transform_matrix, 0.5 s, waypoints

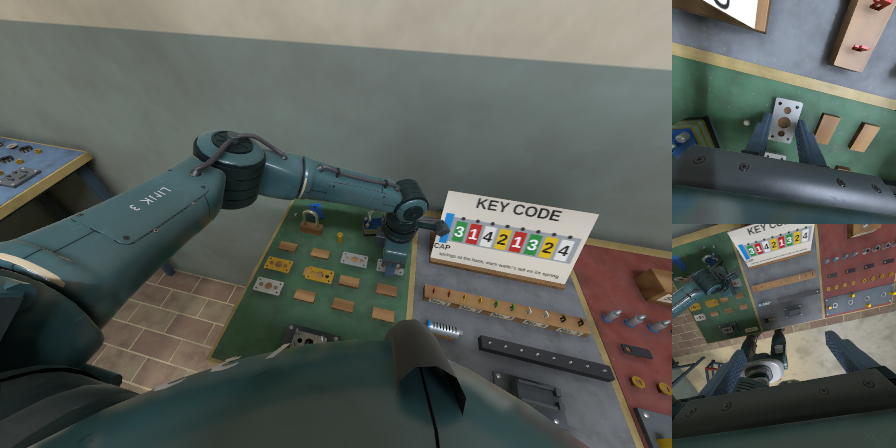R 336 -245 1371, 0 0 -100, 0 -100 0, 110. L 481 -20 872, 0 0 -100, -100 0 0, 33. Base. Head 14 48. Camera 106 19 1410, 65 16 -74, 24 -97 0
right matrix: 1.000 -0.001 0.001 0.336 -0.001 -1.000 0.000 -0.245 0.001 0.000 -1.000 1.371; gripper: 0.110
left matrix: 0.004 -1.000 0.004 0.481 -1.000 -0.005 -0.005 -0.020 0.005 -0.004 -1.000 0.872; gripper: 0.033
base: 0.000 0.000 0.000
head: 0.246 0.837

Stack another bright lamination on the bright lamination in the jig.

right matrix: 1.000 -0.001 0.001 0.336 -0.001 -1.000 0.001 -0.245 0.001 -0.001 -1.000 1.371
left matrix: 0.004 -1.000 0.003 0.465 -1.000 -0.004 -0.004 -0.011 0.004 -0.003 -1.000 0.884; gripper: 0.001
head: 0.245 0.836
